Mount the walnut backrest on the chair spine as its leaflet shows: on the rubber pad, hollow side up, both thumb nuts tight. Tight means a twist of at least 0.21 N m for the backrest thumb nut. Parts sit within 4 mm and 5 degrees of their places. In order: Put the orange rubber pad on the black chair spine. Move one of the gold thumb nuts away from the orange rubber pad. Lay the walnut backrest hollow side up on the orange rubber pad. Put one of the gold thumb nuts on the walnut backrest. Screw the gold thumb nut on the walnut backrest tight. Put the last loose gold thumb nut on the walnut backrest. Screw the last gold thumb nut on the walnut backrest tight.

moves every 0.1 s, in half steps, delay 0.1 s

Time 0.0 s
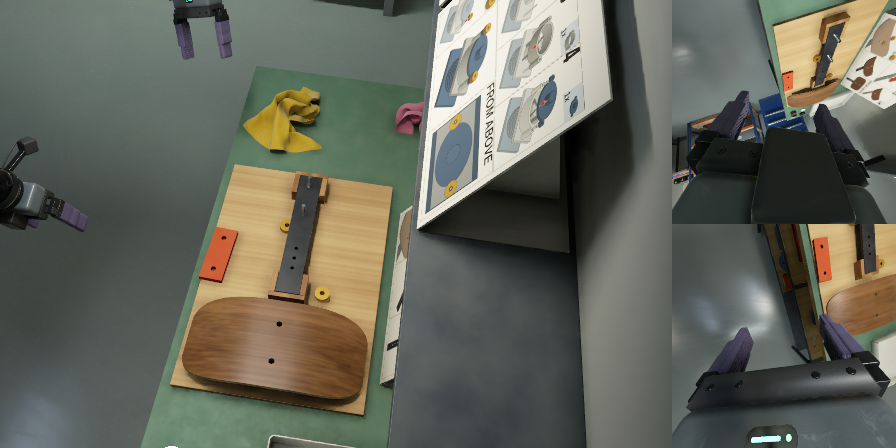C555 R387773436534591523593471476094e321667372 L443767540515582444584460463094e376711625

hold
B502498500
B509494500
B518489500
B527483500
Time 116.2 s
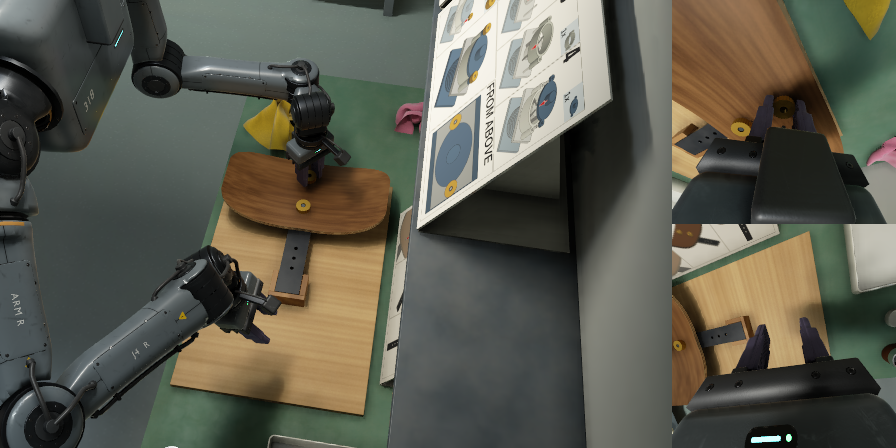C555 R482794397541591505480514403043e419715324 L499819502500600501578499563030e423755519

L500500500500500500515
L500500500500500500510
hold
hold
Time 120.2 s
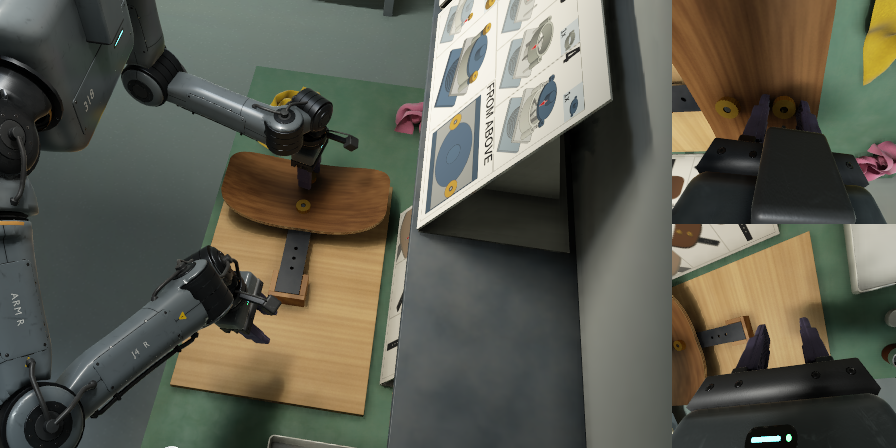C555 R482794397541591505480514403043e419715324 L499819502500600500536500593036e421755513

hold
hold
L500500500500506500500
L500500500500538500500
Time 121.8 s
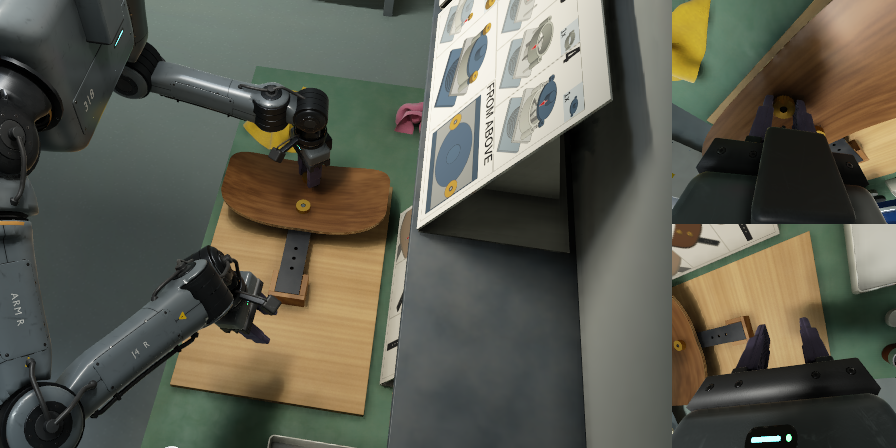C555 R482794397541591505480514403043e419715324 L499819502500600500538500407030e410755517

L500500500501618502500
L500500500501616502500
L500500500501616502500
L500500500501618502500
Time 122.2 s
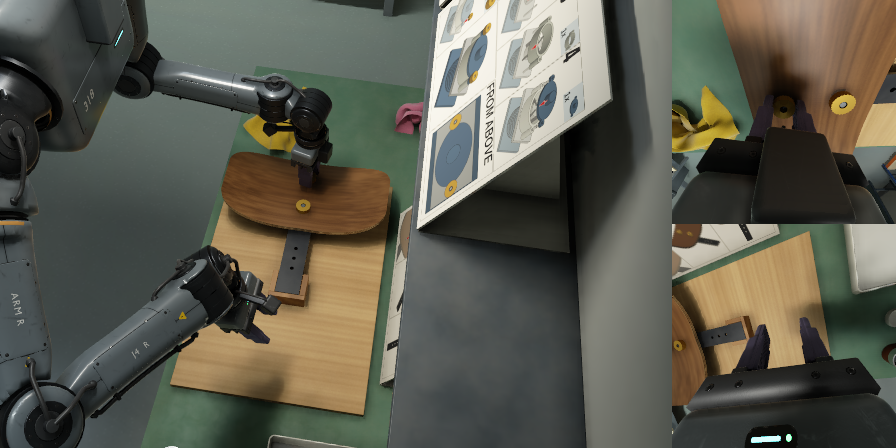C555 R482794397541591505480514403043e419715324 L499819502500600500442500419030e411755517

L500500500501618502500
L500500500500616500500
L500500500500616500500
L500500500501616502500
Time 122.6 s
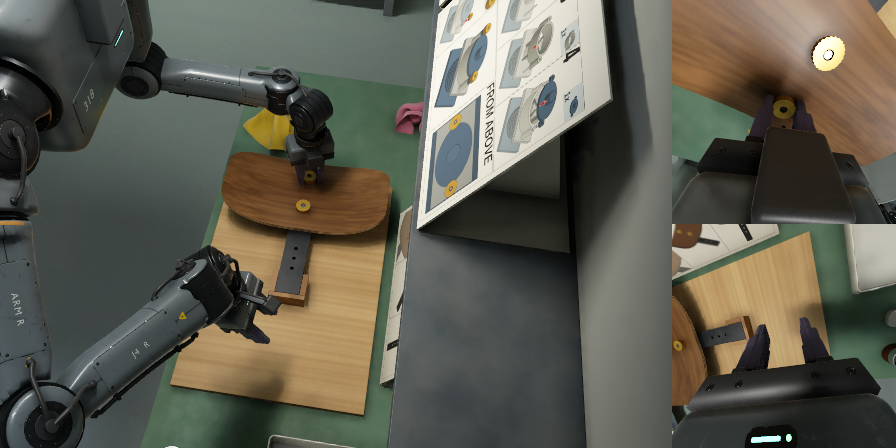C555 R482794397541591505480514403043e419715324 L499819502500600501401500483030e413755517

L500500500501616502500
L500500500501616502500
L500500500501616502500
L500500500501618502500e520502501
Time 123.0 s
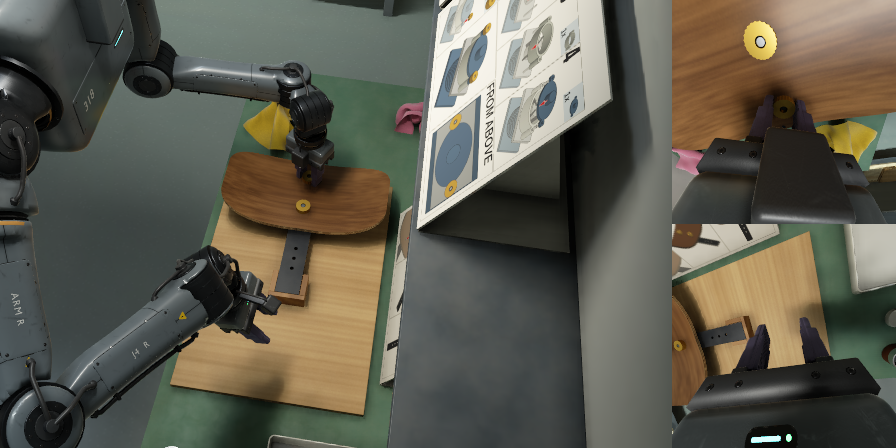C555 R482794397541591505480514403043e419715324 L499819502500600501433500574030e420755519

L500500500501618502500e503502497
L500500500501616502500e501500497
L500500500501616502500e501500497
L500500500501618502500e503500497
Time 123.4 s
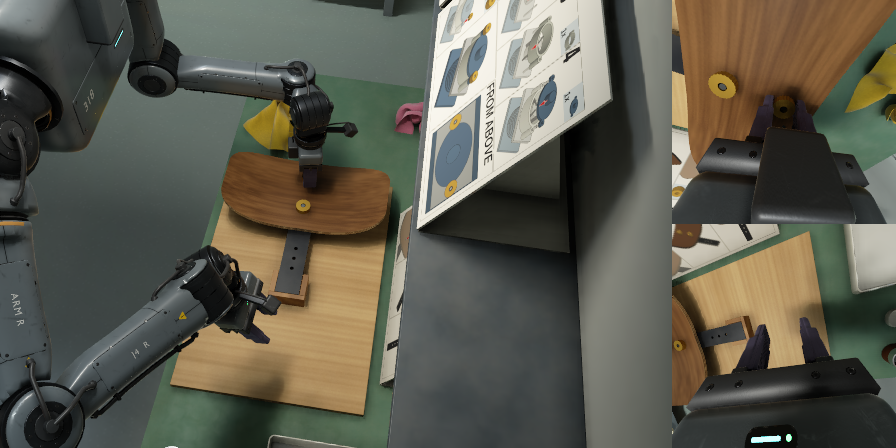C555 R482794397541591505480514403043e419715324 L499819502500600501516499599030e421755519

L500500500501612502500e509500501
L500500500501588502500e509500501
L500500500500558500500
L500500500500528500500
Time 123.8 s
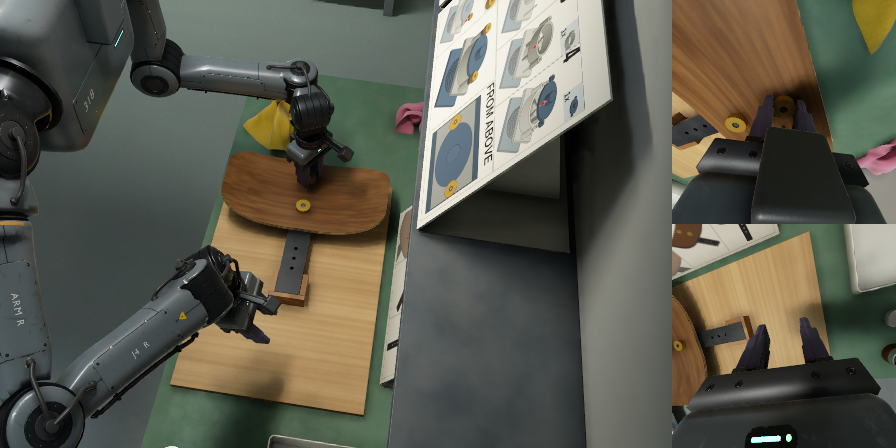C555 R482794397541591505480514403043e419715324 L499819502500600501571499571030e422755519

hold
hold
L500500500500500500515
L500500500500500500510
hold
